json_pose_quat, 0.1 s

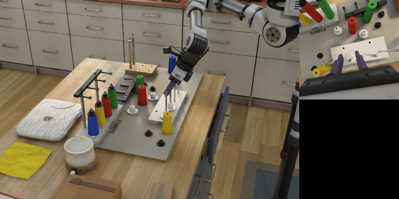R 611 222 116, 45 1 -89, 1 -100 0, 37. Base. Camera 234 1516 897, 28 -80 -52, -95 -33 -1
{"arm": {"position": [0.611, 0.222, 0.116], "rotation": [0.002, -0.973, -0.007, -0.231], "gripper": 0.037}, "base": [0.000, 0.000, 0.000]}

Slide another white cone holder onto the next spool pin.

{"arm": {"position": [0.630, 0.228, 0.140], "rotation": [-0.002, -0.973, 0.010, -0.231], "gripper": 0.044}}
